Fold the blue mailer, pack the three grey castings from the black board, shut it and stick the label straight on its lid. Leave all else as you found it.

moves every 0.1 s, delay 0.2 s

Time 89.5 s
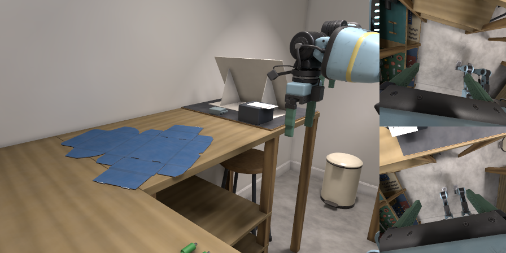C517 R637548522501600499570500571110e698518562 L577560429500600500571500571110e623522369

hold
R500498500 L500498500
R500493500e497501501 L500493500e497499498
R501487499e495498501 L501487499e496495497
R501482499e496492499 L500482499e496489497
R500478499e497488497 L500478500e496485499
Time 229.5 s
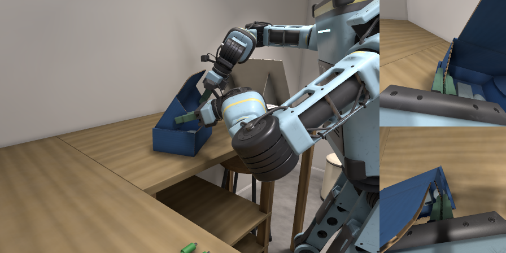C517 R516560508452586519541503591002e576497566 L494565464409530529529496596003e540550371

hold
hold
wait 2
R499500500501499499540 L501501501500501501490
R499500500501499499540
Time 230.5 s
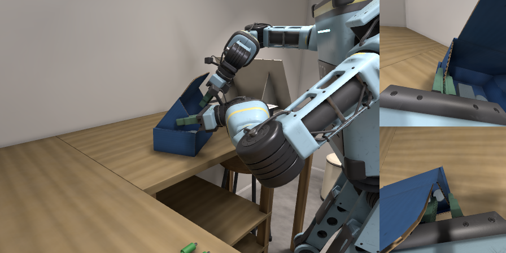C517 R517561508449584519539503592035e576497566 L494566464408525531531497595002e541552371

hold
R500500500
R502497499
R505491498
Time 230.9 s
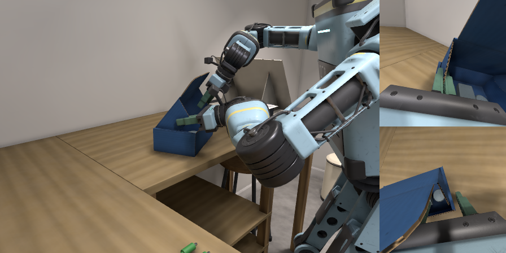C517 R517561508449584519539503592062e576497566 L494566464408525531531497595002e541552371

R510486501
R515484508
R517486519
R517491529e527493524
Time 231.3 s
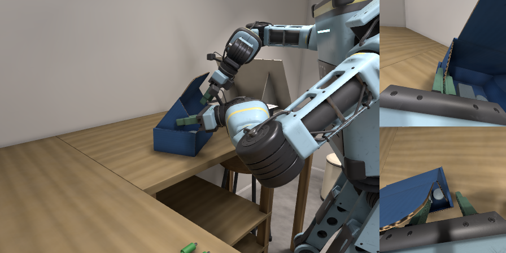C517 R520557509449584519539503592062e577496567 L494566464408525531531497595002e541552371

R512488535502495498500e534489526 L500500499499502501500
R505475538505486495500 L499500497497506501500
R496461532508476492500 L499497497497507502500
R487456518510470489500
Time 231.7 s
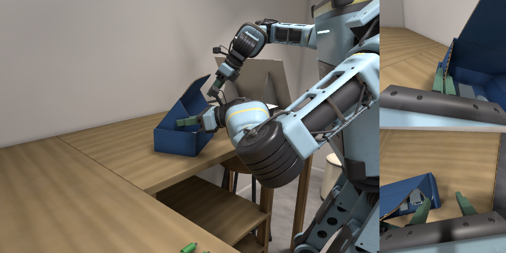C517 R526551522450585518534500594062e588492577 L495566464409525533534499594002e541552370

R478454503511467488500
R472457489512465487500 L499501500
R469465476512464488500e467476471
R468475464512464489500e460480462 Le497498499
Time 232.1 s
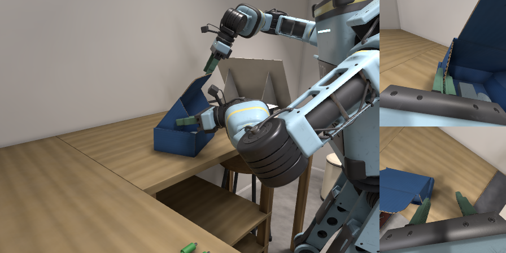C517 R519532528458590509488484598062e596483580 L494566464410525536538502593002e540549367

R468486455512464489500e456487455
R470493451512463489500e456492449
R472503450511464489500e459499446
R473509450511467491500e463504444
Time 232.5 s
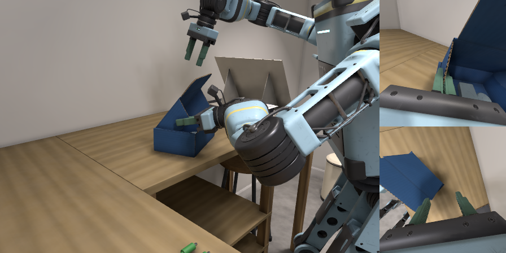C517 R505522511470595505436476573062e580474565 L494566464410525536538502592002e539549367

R484512457509474494500e474505455
R507516473505487499500e491503485
R521515487502497503500
R522517495
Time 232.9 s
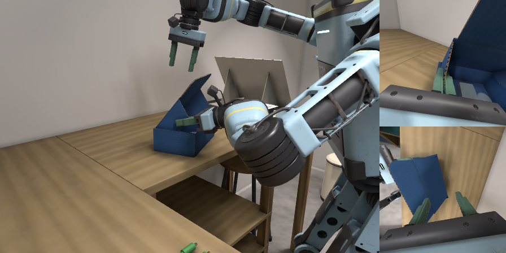C517 R497526491480598508409479535062e564475542 L494566463410525536538502592002e539549367

R517519495500500501500
R511523495500500501500
R507526497
R503529499
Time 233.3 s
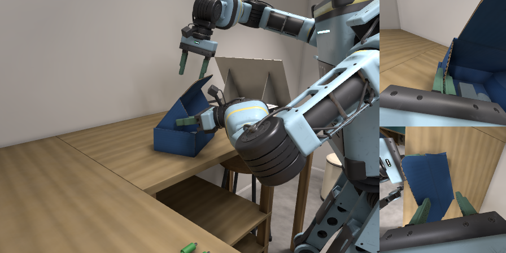C517 R506534488477597509409475534062e565476545 L494566464410524536538502593002e539549367

R498529502500500498500
R493526503499500496500
R490521504498501496500e496511496
R489517505499500497500
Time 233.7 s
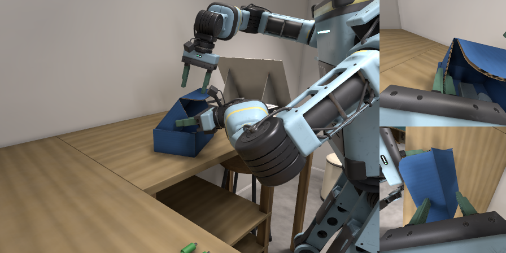C517 R507544488480598508409478534062e564482546 L494567463410525535537503593002e539549367

R489514505500500499500
R490515505 L503498501
R493512504
R496507503
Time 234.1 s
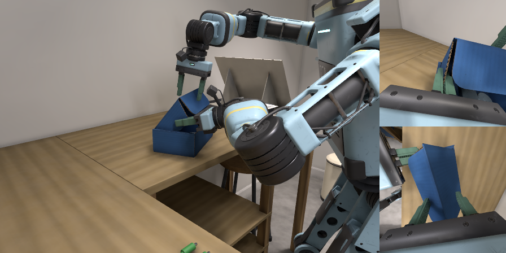C517 R503551489484599506408483535062e562486544 L494567463410525535537502593002e539549367

hold
R498503502
hold
hold
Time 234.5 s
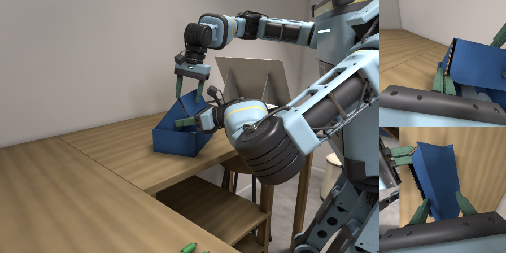C517 R502553489484599506408483535062e562488544 L494567463410525535537503593002e539549367

hold
hold
hold
R498502502501500502478
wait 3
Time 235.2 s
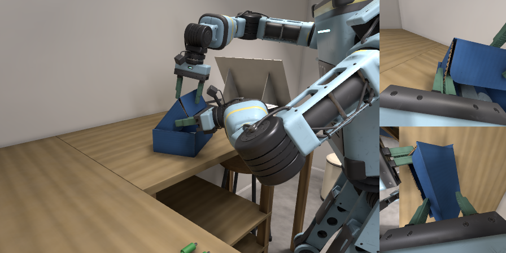C517 R503553489484599506408483534056e562488544 L494567463410525534536503593002e539549367

hold
R496500503500501501497
hold
hold
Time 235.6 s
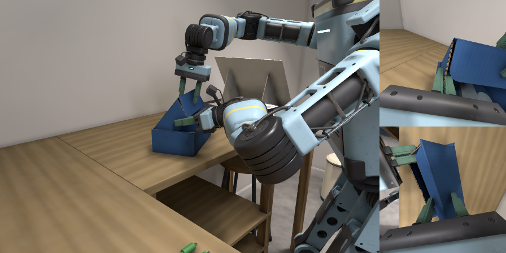C517 R503553489484598506408483534042e562488544 L493566463409526533535503594002e539549368

L505498501502504501512
hold
hold
L503499502
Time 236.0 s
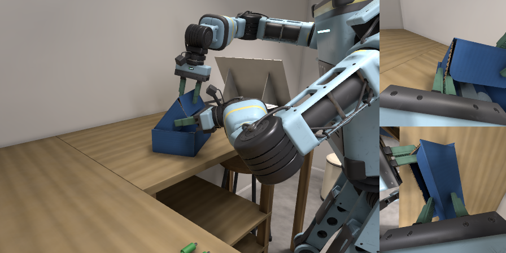C517 R502553489484598506408483534041e562488544 L493566463409526533535503594006e539549368

R498502500501500501500 L504498501
R497503500501498503500 L509497498
R498505500502497505500 L516497493
R500506500502499506500 L523495490
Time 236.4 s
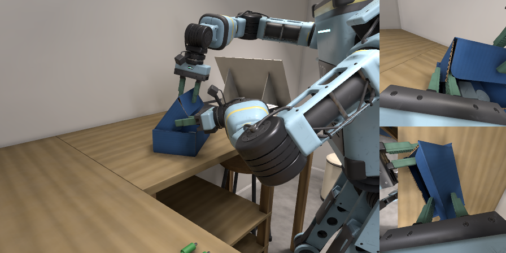C517 R502553490483598506408482534040e562488544 L495566464410524536538502593014e540549367

R502507500502500508500 L524494487
R504510499503500510500 L520494484e504500487
R506512498505500514500 L511496478e504495480
R507515498506500517500 L498498470e506489469
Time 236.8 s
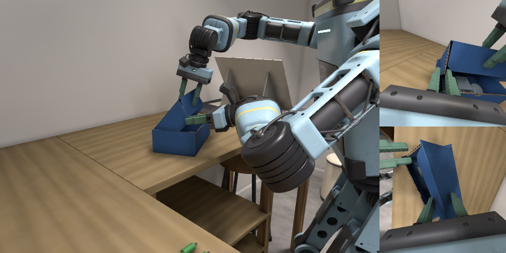C517 R502555489474596509409473531040e562488545 L504563459410524537538502592014e542550363

R507516498506500519500 L490499462e510482460
R507518498507501519500 L487500459e512479457
R505517498506501518500 L488500467e511481466
R504515498504500515500 L493500483
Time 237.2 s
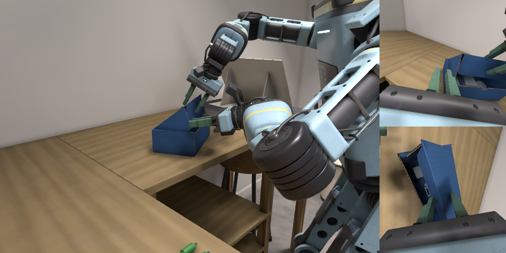C517 R506560489452586516418449527040e563488546 L504562447410524537538502592014e545546350

R502509499503499510500 L498499496
R501505500
hold
hold
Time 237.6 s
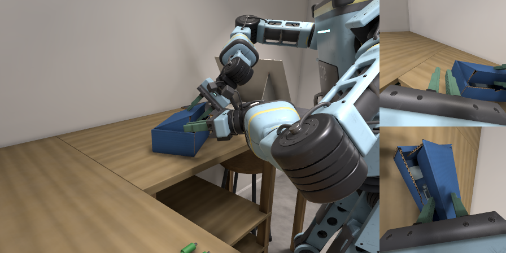C517 R508566488434572522432430523040e561492543 L501562438410524537538502592014e548540341

hold
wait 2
R499501500500501500522
hold
hold
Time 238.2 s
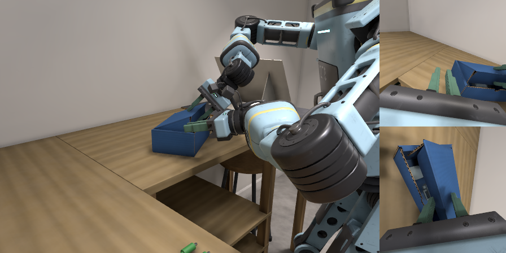C517 R508566488434571522432430523040e561492543 L501562438410524537538502592014e548541341

hold
hold
hold
R499503501497499490500e503505508
R497504501492498474500e507520518
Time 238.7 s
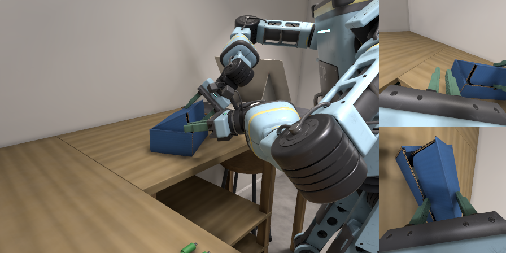C517 R507566488433571523433430523062e560492543 L502562438410524537538502592014e548541341

R498503501489498464500e506529516
R504501499488498463500
R509503497489499469500
R511508495493500481500
